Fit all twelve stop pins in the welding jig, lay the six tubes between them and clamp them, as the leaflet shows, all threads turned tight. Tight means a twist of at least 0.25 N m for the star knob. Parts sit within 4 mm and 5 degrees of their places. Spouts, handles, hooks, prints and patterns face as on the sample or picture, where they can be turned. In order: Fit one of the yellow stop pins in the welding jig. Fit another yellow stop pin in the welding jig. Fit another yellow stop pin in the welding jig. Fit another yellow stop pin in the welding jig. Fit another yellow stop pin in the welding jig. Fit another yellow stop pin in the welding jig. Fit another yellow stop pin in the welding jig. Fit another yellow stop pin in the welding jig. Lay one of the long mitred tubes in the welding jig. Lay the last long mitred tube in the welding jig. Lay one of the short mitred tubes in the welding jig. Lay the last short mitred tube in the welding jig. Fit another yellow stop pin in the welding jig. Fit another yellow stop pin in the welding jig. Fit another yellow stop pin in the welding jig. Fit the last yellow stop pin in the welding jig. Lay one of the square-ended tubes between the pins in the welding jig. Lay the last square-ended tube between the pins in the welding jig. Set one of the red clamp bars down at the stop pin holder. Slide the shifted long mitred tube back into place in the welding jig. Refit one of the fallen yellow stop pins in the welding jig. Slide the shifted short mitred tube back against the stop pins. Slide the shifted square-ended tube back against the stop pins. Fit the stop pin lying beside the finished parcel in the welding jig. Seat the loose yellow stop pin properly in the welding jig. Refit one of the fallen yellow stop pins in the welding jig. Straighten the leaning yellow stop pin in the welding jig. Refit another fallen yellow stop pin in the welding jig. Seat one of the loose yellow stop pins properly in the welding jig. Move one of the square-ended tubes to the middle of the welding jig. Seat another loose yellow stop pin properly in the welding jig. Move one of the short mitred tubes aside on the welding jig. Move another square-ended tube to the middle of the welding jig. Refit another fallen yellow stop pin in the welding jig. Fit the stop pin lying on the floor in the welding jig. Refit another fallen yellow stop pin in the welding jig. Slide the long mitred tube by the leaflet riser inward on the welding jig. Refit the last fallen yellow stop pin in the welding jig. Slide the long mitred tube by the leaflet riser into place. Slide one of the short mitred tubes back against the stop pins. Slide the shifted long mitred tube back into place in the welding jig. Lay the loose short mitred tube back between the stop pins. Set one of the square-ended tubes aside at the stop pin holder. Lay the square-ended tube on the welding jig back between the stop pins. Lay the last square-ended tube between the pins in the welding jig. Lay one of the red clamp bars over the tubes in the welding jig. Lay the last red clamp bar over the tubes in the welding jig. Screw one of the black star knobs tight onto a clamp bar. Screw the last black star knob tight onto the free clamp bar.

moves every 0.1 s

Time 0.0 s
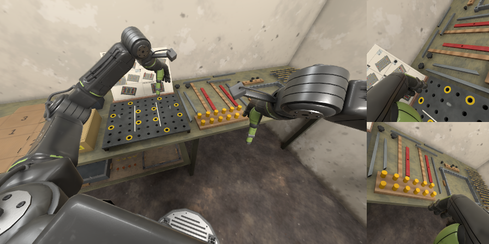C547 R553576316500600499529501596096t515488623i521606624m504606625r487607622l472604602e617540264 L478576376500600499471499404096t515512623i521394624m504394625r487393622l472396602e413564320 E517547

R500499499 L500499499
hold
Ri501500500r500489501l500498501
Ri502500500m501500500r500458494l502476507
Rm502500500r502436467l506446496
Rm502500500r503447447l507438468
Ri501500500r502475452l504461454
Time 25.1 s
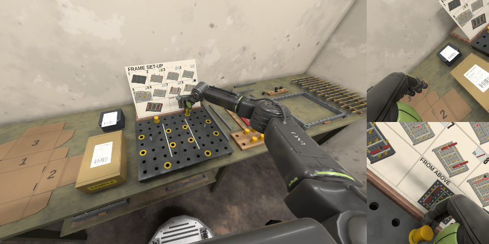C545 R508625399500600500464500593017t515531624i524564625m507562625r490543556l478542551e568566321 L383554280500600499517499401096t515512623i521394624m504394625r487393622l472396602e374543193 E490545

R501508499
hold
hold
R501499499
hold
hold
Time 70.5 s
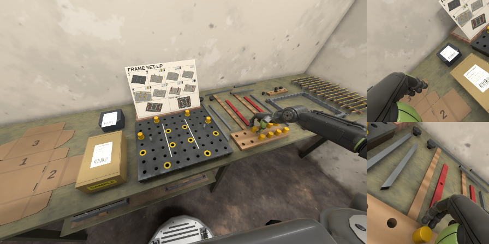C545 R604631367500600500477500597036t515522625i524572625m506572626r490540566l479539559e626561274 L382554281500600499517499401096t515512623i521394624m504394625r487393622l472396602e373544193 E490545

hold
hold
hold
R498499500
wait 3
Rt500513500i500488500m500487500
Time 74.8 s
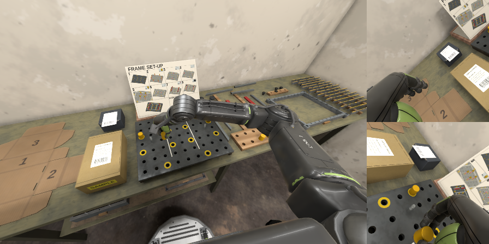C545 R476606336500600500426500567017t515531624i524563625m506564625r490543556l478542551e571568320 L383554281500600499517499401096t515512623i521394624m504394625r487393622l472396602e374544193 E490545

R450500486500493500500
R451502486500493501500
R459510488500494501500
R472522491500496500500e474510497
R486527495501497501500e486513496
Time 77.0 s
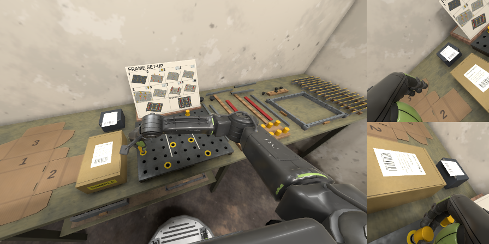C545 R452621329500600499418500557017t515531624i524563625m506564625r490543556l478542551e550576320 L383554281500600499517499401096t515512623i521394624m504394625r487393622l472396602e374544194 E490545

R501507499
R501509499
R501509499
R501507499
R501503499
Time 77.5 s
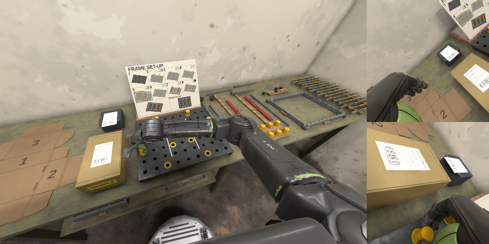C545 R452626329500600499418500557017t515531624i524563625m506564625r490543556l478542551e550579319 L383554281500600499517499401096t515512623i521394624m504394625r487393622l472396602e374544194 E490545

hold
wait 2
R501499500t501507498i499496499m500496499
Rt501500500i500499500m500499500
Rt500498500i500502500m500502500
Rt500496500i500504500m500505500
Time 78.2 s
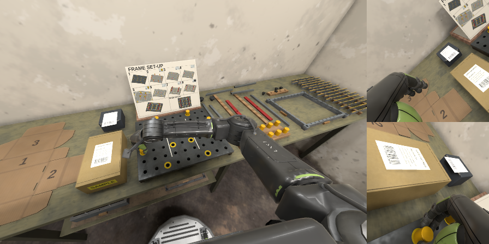C545 R452626329500600500418500557019t515530624i524563625m506564625r490543556l478542551e550579319 L383554281500600499517499401096t515512623i521394624m504394625r487393622l472396602e374544194 E490545

Rt500493500i500508500m500508500r500499502l500499501
Rt500493500i500508500r501497503l501497503
Ri500504500r500499505l501498506
Rt500498500r500499504l501499504
R501494499m501500500r500501505l500500502
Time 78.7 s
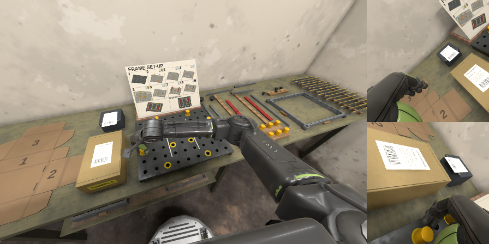C545 R452626329500600500418500557035t515522624i524572625m506572625r490541560l478540555e550579319 L383554281500600499517499401096t515512623i521394624m504394625r487393622l472396602e374544194 E490545

R501486499i500500501r500499505l500500502
R504475500
R509464500r500499503
R522465502500501500500l500500502
R540479505500502500500e536487503
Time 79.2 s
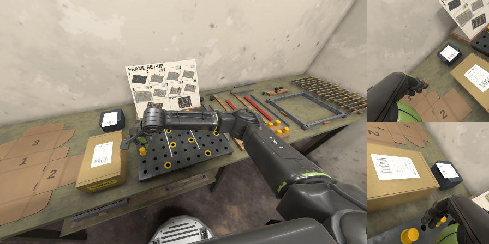C545 R456613330500600500418500558035t515522624i524572626m507572625r490540566l478540558e554573321 L383554281501600499517499401096t515512623i521394624m504394625r487393622l472396602e374544194 E490545

R553492508500503500500e549494498
R557497508500503500500l501500501e552498493
R558499508499503500500e553497489
R556500508499503500500
R555499508500503499500
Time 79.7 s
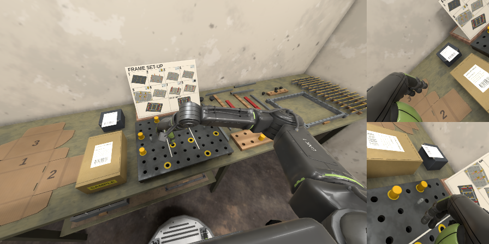C545 R485612334499600500422500562035t515522624i524572626m507572625r490540566l479540559e581571316 L383554281500600499517499401096t515512623i521394624m504394625r487393622l472396602e374544193 E490545

R556499508500503499500
R557500508500503500500
R557500509500503500500
R556499509
R556499508499503500500e540486466
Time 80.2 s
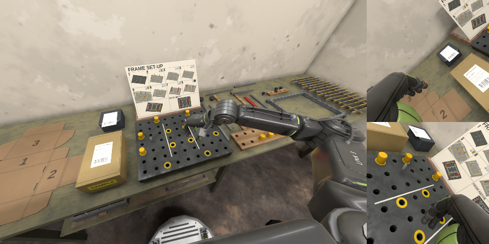C545 R515612339500600500425500566035t515522624i524572626m507572625r490540566l479540559e607568301 L382554281500600499517499401096t515512623i521394624m504394625r487393622l472396602e373544193 E490545

R556499508499503500500
R556499508500503500500
R557500509500503500500
R557500509500503500500
R557499509500503499500
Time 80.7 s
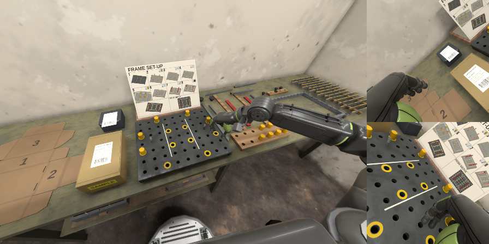C545 R545612343499600500429500570035t515522624i524572626m507572625r490540566l479540559e623561281 L382554281500600499517499401096t515512623i521394624m504394625r487393622l472396602e373544193 E490545

R555499509500503499500
R555500509500503500500
R556500509500503500500
R556500508500503500500
R556499509500503500500
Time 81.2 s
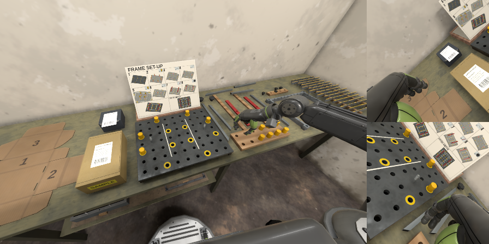C545 R571612348499600500433500574035t515522624i524572626m507572625r490540566l479540559e629556267 L382554281500600499517499401096t515512623i521394624m504394625r487393622l472396602e373544193 E490545

R555500509
R555500509500502499500
R551504508500503499500
R545511507
R533519505500502500500
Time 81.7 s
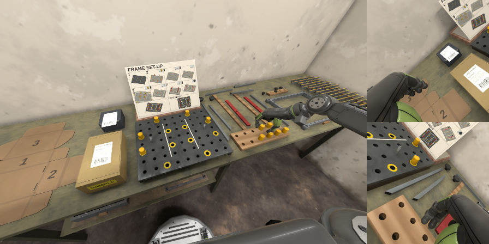C545 R602614352500600500437500577035t515522624i524572626m507572625r490540566l479540559e630554263 L382554281500600499517499401096t515512623i521394624m504394625r487393622l472396602e373544193 E490545

R520525503
R510528501
R504527501
R500523501
R499520500
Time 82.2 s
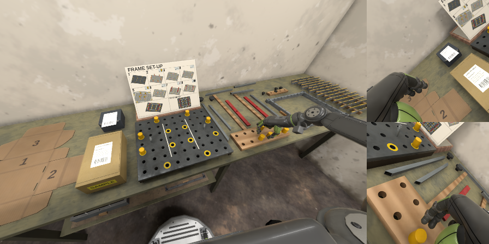C545 R608628353499600500438500578035t515522624i524572626m507572625r490540566l479540559e630557265 L382554281500600499517499401096t515512623i521394624m504394625r487393622l472396602e373544193 E490545

R499513499
hold
R500500500
R500499500
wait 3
R498500500
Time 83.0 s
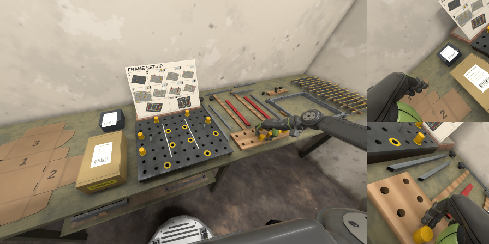C545 R608631353499600500438500578035t515522624i524572626m507572625r490540566l479540559e629558266 L382554281500600499517499401096t515512623i521394624m504394625r487393622l472396602e373544193 E490545

hold
hold
hold
Rt500511500i500488500m500488500
hold
Rt500511500i499492499m500489499
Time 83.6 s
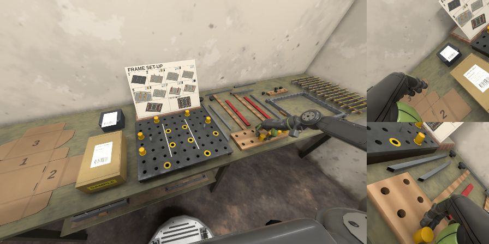C545 R608632353499600500438500578021t515528624i524564626m507564626r490540566l479540559e629558266 L382554281500600499517499401096t515512623i521394624m504394625r487393622l472396602e373544193 E490545

Rt501500500i499497499m500499499
Rt501506498i499495498m499497498r500500499l500500499
Rt501513496i499492498m499494497r500500497l500500497
Rt501518494i499490497m499492497
Rt501516495r500500497
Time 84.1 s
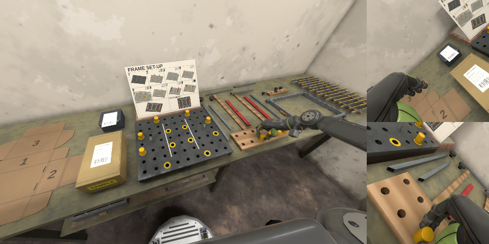C545 R608632353499600500438500578018t515530624i524562626m506563625r490540564l479540557e629558266 L382554281500600499517499401096t515512623i521394624m504394625r487393622l472396602e373544193 E490545

R499494500t502517495i498490497m500492497r500500497l501501498
R499487500t502511497i498493498m500494498r500500497l501501498
R500476500r500500497l501501498
R500465500r500500497l500500498
R497459500t501513497i499492498m500493498l500500498
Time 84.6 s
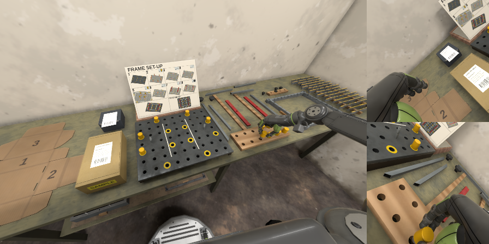C545 R608625353499600500438500578018t515529624i524561626m506563625r490540560l479541554e630556264 L382554281500600499517499401096t515512623i521394624m504394625r487393622l472396602e373544193 E490545

R490458499t501515495i499491497m500493497r500501497l500500498
R479463498499499500500t501517495i498490497m500492497l500501498
R465473497499497500500t502517495i498491497
R453484497500496500500r499501499
R447493496500496500500
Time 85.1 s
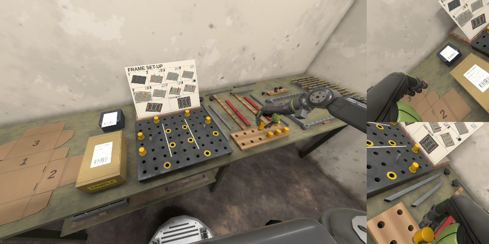C545 R594607352500600499435500576017t514529624i524561626m506562625r490541557l478542551e630554264 L382554281500600499517499401096t515512623i521394624m504394625r487393622l472396602e373544193 E490545

R445498495500497500500
R445499495500497500500r500502499
R445499494500496501500e494505520
R446499493500496501500e492503523
R446499491500496500500
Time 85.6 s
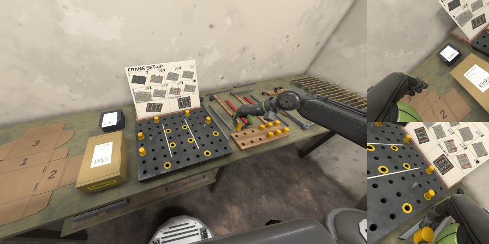C545 R568607350500600499431500572017t514529624i524561626m506562625r490543556l478542551e627557273 L382554281500600499517499401096t515512623i521394624m504394625r487393622l472396602e373544193 E490545

R447499488500497500500
R447499486500497501500
R448499484500497501500
R448499481500496500500
R449499480500496500500
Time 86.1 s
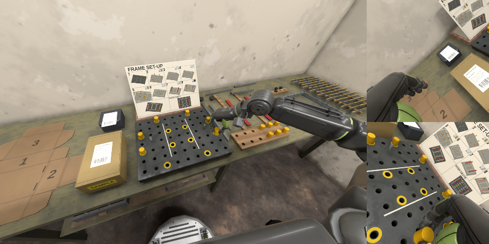C545 R536606342500600499426500567017t514529624i524561626m506562625r490543556l478542551e620561287 L382554281500600499517499401096t515512623i521394624m504394625r487393622l472396602e373544194 E490545

R451499478500497500500
R452499476500497500500e474505530
R453499474500497500500
R453498473500496501500
R453499473500496501500
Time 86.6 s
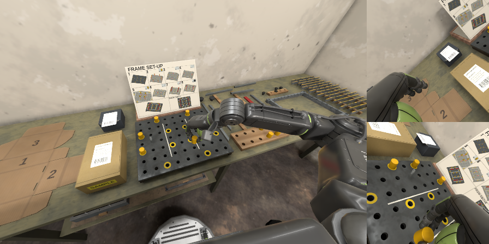C545 R510606329500600499421500562017t514529624i524561626m506562625r490543556l478542551e605565303 L382554281500600499517499401096t515512623i521394624m504394625r487393622l472396602e373544193 E490545

R454499473500497500500
R454500472500497500500
R456502473500497500500e453504524
R463511477500497500500
R475522485
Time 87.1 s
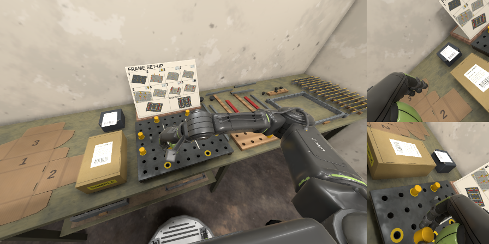C545 R486608316501600499418501557017t514529624i524561626m506562625r490543556l478542551e582569317 L382554281500600499517499401096t515512623i521394624m504394625r487393622l472396602e374544193 E490545

R487527491500499501500
R496524496
R501515499
R501506499
hold
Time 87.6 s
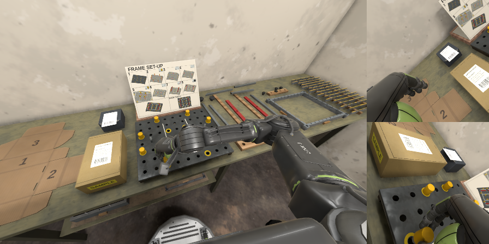C545 R482619313500600499418500557017t514529624i524561626m506562625r490543556l478542551e578576316 L383554281500600499517499401096t515512623i521394624m504394625r487393622l472396602e373544194 E490545

hold
hold
hold
hold
R503499499
hold
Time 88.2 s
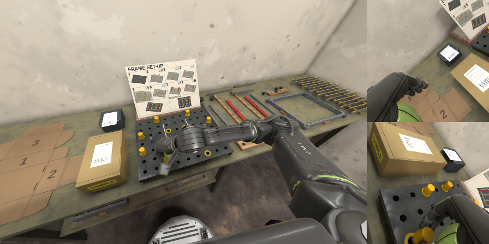C545 R483619313500600499418500557017t514529624i524561626m506562625r490543556l478542551e579576316 L383554281500600499517499401096t515512623i521394624m504394625r487393622l472396602e374544194 E490545

hold
hold
R501502499
R501505499
R501506499
R501506500
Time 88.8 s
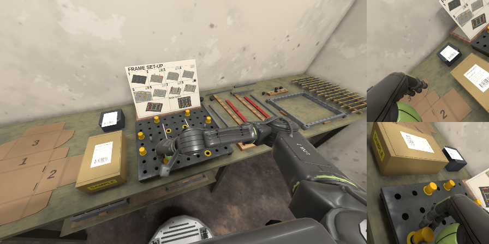C545 R483621313500600499418500557017t514529624i524561626m506562625r490543556l478542551e579578315 L383554281500600499517499401096t515512623i521394624m504394625r487393622l472396602e374544194 E490545

R501507500
R501509500
R501509499
R501508499
R501504499
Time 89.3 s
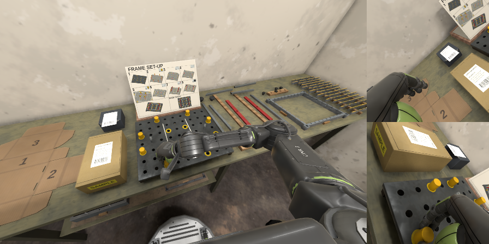C545 R483626313500600499418500557017t514529624i524561626m506562625r490543556l478542551e579580314 L383554281500600499517499401096t515512623i521394624m504394625r487393622l472396602e374544194 E490545

Rt503517495
hold
hold
R501499500t501509498i499496499m500496499
Rt499500500i500499500m500499500
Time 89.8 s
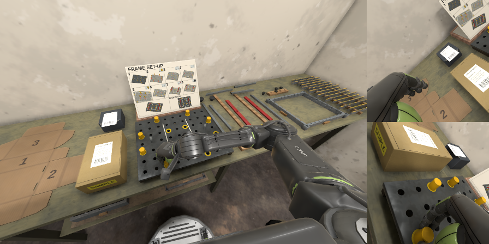C545 R483626313500600499418500557018t514529624i524561626m506563626r490543556l478542551e579581314 L383554281500600499517499401096t515512623i521394624m504394625r487393622l472396602e374544194 E490545

Rt500498500i500502500m500502500
Rt500496500i500504500m500504500
R501499499t500492499i500512499m500510499r500499502l500499502
Rt501492500r500500504l500498504
Rt501497500i499507500m500505500r500499504l500499503
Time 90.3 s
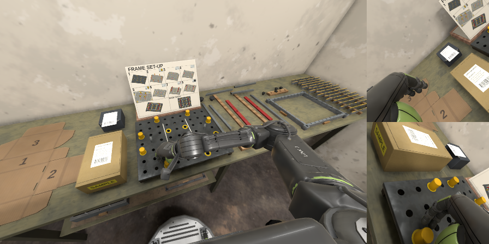C545 R483626313500600499418500557034t514521624i524571625m506571625r490542558l478541553e579581314 L383554281500600499517499401096t515512623i521394624m504394625r487393622l472396602e374544194 E490545

Ri499501500r500498506l501498503
R501495500r500498505l501498503
R501487500i500499500r500499504
R505476501l500500502
R510467503500502500500r500500502e507478505
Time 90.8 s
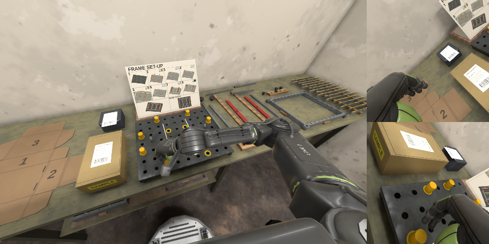C545 R484620313500600499418500557035t515522624i524572625m506572625r490540565l479538558e580578315 L383554281500600499517499401096t515512623i521394624m504394625r487393622l472396602e374544194 E490545

R523470509500504500500l500500501
R538483516500506500500l500500501
R549495521500508500500l500500501
R552499522500509500500
R552500521500509500500
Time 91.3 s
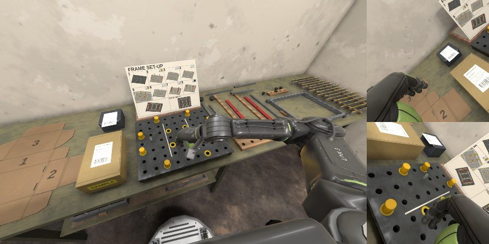C545 R503614322500600499425500566035t515522624i524572625m506572625r490540566l478538559e599571307 L383554281500600499517499401096t515512623i521394624m504394625r487393622l472396602e374544193 E490545

R551499522500509500500
R551499522500509500500e538484467
R551499523500509500500
R551499522500509499500
R551500521500509499500
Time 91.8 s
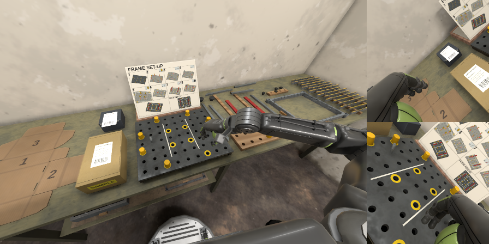C545 R530614334500600499437500578035t515522624i524572625m506572625r490540566l478538559e618564289 L382554281500600499517499401096t515512623i521394624m504394625r487393622l472396602e373544193 E490545

R551500522500509500500
R550500522500508500500
R551500522500508500500
R551499522500509500500
R551499523500509500500
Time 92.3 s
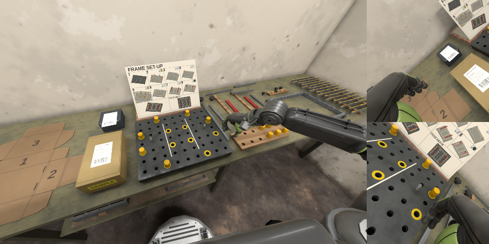C545 R560614347499600499452500588035t515522624i524572625m506572625r490540566l478538559e626559275 L382554281500600499517499401096t515512623i521394624m504394625r487393622l472396602e373544193 E490545

R551499523500509499500
R550500522500509499500
R551500522500509500500
R550499522500509500500
R550499522501509500500
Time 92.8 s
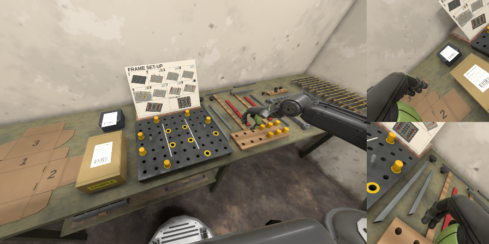C545 R587614359500600499467501594035t515522624i524572625m506572625r490540566l478538559e629557269 L382554281500600499517499401096t515512623i521394624m504394625r487393622l472396602e373544193 E490545

R550500522501509500500
R550499522500509499500
R548501521500508499500
R544506520500508500500
R536514515500506500500
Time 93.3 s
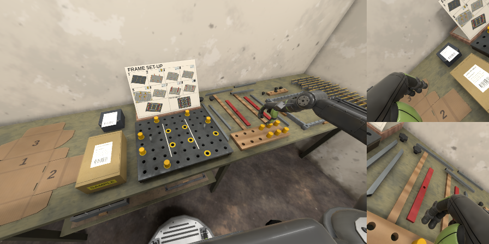C545 R612616370499600499482501598035t515522624i524572625m506572625r490540566l478538559e627558272 L382554281500600499517499401096t515512623i521394624m504394625r487393622l472396602e373544193 E490545

R523521510500504499500e496504510
R512525505e497503507
R504525502501501499500
R501523500
R500519500
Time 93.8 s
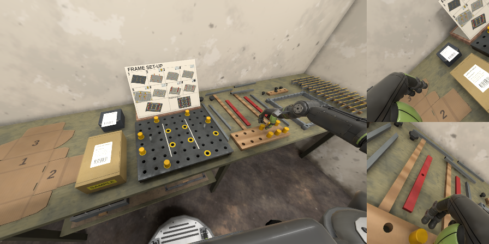C545 R617628372500600499485501599035t515522624i524572625m506572625r490540566l478538559e626561275 L382554281500600499517499401096t515512623i521394624m504394625r487393622l472396602e373544194 E490545

R499513499
R499505499
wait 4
R499499500
hold
hold
R499499500
hold
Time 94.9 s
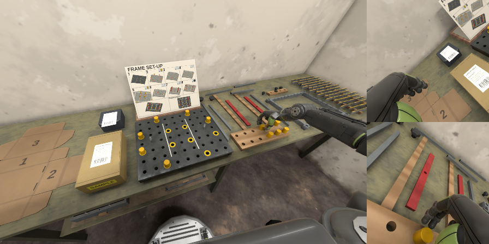C545 R617631372500600500485500599035t515522624i524572625m506572625r490540566l478538559e625562276 L382554281500600499517499401096t515512623i521394624m504394625r487393622l472396602e373544193 E490545

Rt500505500i500494500m500494500
Rt500511500i500488500m500488500
Rt500511500i500488500m500488500
Rt500502499i500498499m500498499
Rt501506498i499499499m500499498r500500498l501501499
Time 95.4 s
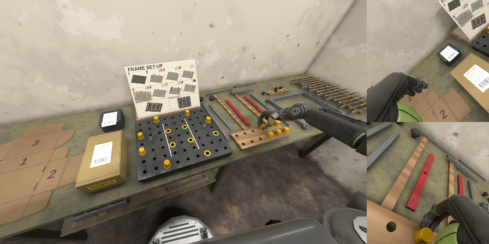C545 R617631372500600500485500599021t515528624i524563625m507564626r490540566l478539559e625562276 L382554281500600499517499401096t515512623i521394624m504394625r487393622l472396602e373544193 E490545

Rt501513496i499497498m499496497r500500497l501501497
R500498499t501515495i499494498m499494497
R500491499t501515496i499492498m499492497r500500497
R500482500r500500497l501500498
R499470500i499492498l501501498
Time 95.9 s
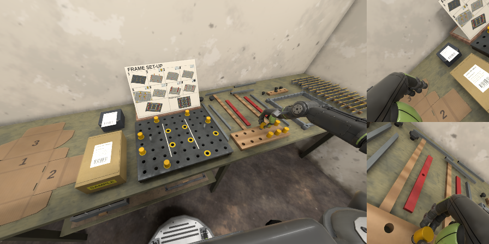C545 R617626372500600499485501599017t515531624i524563625m505563625r490540561l479540555e626561275 L382554281500600499517499401096t515512623i521394624m504394625r487393622l472396602e373544193 E490545

R498462499r500500497l500501498
R494458497500499500500l500500498
R488460493500497500500r500501497l500500498
R475468487500494501500
R464478482500491501500
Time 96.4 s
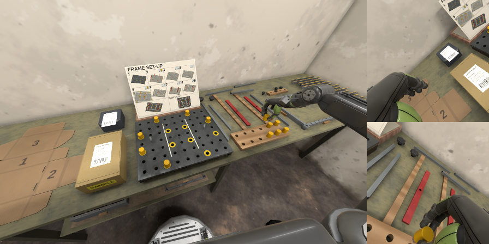C545 R609608368500600500478500598017t515531624i524563625m505563625r490541558l479540552e628557271 L382554281500600499517499401096t515512623i521394624m504394625r487393622l472396602e373544193 E490545

R456488478500489500500r499501498l500501499
R453495476500489500500
R451499475499489500500
R452499475499489500500
R452499475500488501500t500514496r500501499l500501499
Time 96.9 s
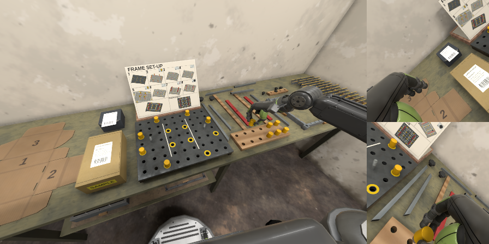C545 R584606355501600500459501591017t515531624i524563625m505563625r490542556l478541551e629555267 L382554281500600499517499401096t515512623i521394624m504394625r487393622l472396602e373544194 E490545

R452499476500488501500
R451499476500488500500
R451499476499488500500
R452499476499488501500
R452499475500488501500e494502516
